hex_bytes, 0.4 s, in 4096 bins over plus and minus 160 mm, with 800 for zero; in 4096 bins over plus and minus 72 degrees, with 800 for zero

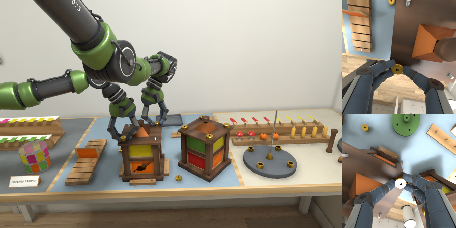R -77 434 869, 6 100 4, 83 -7 55, 13, tips 0 -15 143, 12 16 145, -12 16 145. L -187 434 756, -7 100 -1, 100 7 4, 13, tips 0 15 143, 12 -15 145, -12 -16 145. Base. Camera 624, -2 42 91, 100 4 0

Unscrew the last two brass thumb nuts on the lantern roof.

8018067F080F7FA80AE1E8006648F180095789C80096089C7FC7F87FD7F480680FE1D8009908DF8006AC89B8006A689F800800800
